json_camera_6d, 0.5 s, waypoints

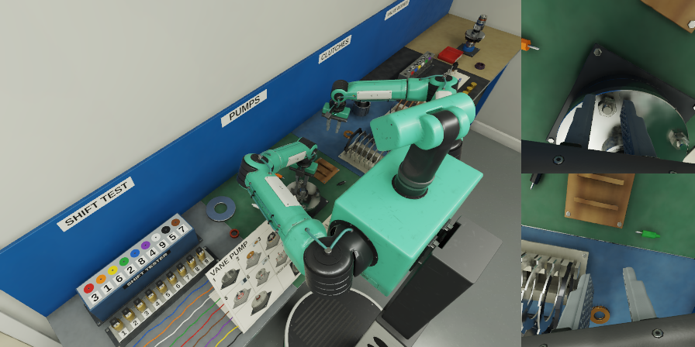R 329 -205 1554, 2 64 77, -92 -29 26, 32. L 183 32 1521, 1 64 77, 90 33 -29, 27. Base. Camera 1273, -2 -64 -77
{"right": {"position": [0.329, -0.205, 1.554], "rotation": [-0.393, 0.711, -0.582, -0.919, -0.291, 0.265], "gripper": 0.032}, "left": {"position": [0.183, 0.032, 1.521], "rotation": [0.436, -0.695, 0.571, 0.900, 0.328, -0.288], "gripper": 0.027}, "base": [0.000, 0.000, 0.000]}

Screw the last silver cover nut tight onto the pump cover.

{"right": {"position": [0.329, -0.205, 1.553], "rotation": [-0.393, 0.711, -0.582, -0.919, -0.291, 0.265], "gripper": 0.032}, "left": {"position": [0.183, 0.032, 1.521], "rotation": [-0.630, -0.590, 0.504, 0.776, -0.493, 0.394], "gripper": 0.027}, "base": [0.000, 0.000, 0.000]}
